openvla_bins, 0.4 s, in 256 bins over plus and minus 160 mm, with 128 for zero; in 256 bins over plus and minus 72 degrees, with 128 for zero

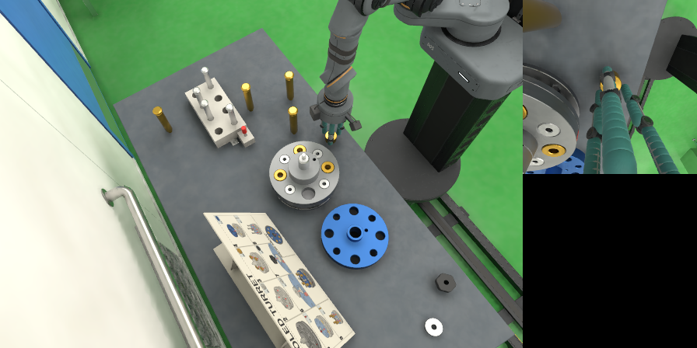R 227 -129 1243, 11 42 90, 17 -90 40, 37. Base. Camera 1122, -11 -42 -90

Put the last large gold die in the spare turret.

120 119 88 128 127 125 56 128 128 128
